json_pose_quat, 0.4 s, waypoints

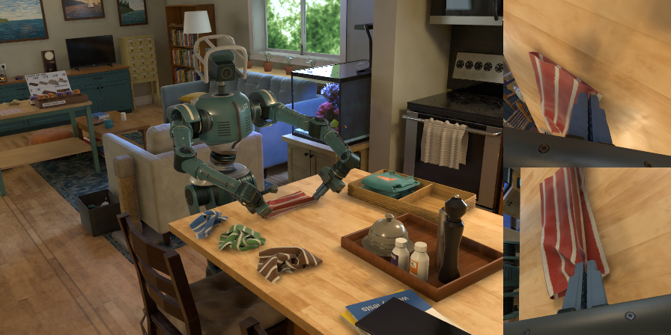R 530 -134 29, -34 66 -67, 89 -2 -46, 3. L 538 117 24, -43 -48 -77, 88 -4 -47, 2. Base. Camera 1977 -1176 843, -78 53 -33, 57 82 -5
{"right": {"position": [0.530, -0.134, 0.029], "rotation": [0.399, -0.707, -0.577, -0.087], "gripper": 0.003}, "left": {"position": [0.538, 0.117, 0.024], "rotation": [0.003, 0.634, 0.695, -0.340], "gripper": 0.002}, "base": [0.000, 0.000, 0.000]}

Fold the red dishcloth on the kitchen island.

{"right": {"position": [0.509, -0.134, 0.052], "rotation": [0.381, -0.703, -0.589, -0.119], "gripper": 0.005}, "left": {"position": [0.518, 0.118, 0.045], "rotation": [0.035, 0.647, 0.692, -0.318], "gripper": 0.000}}
